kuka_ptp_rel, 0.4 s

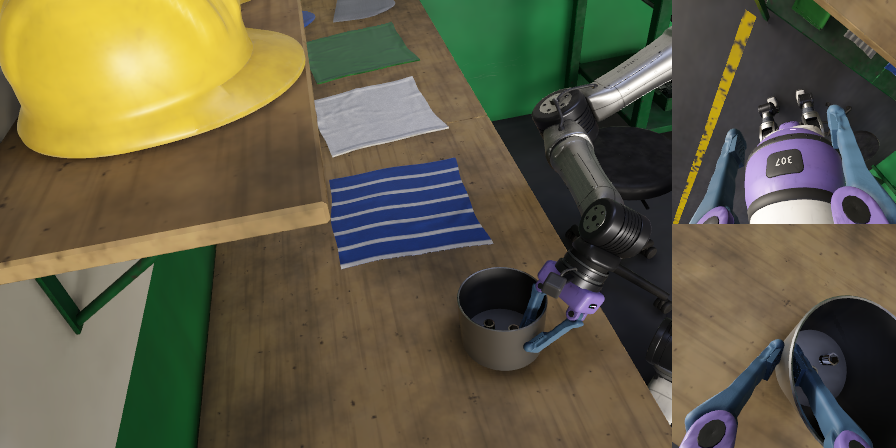R joints 58 39 -59 85 -151 78 -116, 666 -332 64, 58 -27 -77, -42 -91 0, 2. L joints 112 3 -82 91 -68 99 -90, 373 -55 303, 0 0 -100, 0 -100 0, 100. Torso joints 245. Camera 1193 -126 812, -51 -56 -65, -63 76 -16

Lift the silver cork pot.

R: PTP_REL {A1 3.79, A2 -0.30, A3 5.02, A4 -3.41, A5 7.67, A6 5.39, A7 2.43}
R: GRIP(0.0)
L: PTP_REL {A1 0.01, A2 -0.06, A3 -0.01, A4 -0.03, A5 0.00, A6 0.00, A7 0.01}
